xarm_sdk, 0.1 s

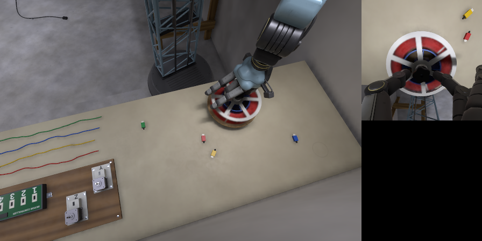R 605 -113 130, 0 -1 -100, -24 -97 1, 54, tips 0 -39 176, 30 125 157, 0 38 178, -30 124 157. Base. Camera 774 -499 726, -29 20 -94, 51 86 2
arm.set_servo_cartesian([604.6, -112.9, 129.7, 179.4, -0.1, -13.7])
arm.set_gripper_position(302)
arm.move_thumb(0.0, -39.5, 175.7)
arm.move_index(30.3, 125.0, 156.5)
arm.move_middle(0.0, 37.9, 177.8)
arm.move_ring(-30.3, 124.5, 157.2)
base.move(0.0, 0.0, 0.0)

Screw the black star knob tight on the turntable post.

arm.set_servo_cartesian([604.6, -113.0, 129.7, 179.4, 0.0, -13.7])
arm.set_gripper_position(256)
arm.move_thumb(0.0, -34.5, 175.7)
arm.move_index(30.3, 125.7, 156.2)
arm.move_middle(0.0, 33.4, 177.8)
arm.move_ring(-30.3, 124.8, 157.1)
base.move(0.1, 0.0, 0.0)
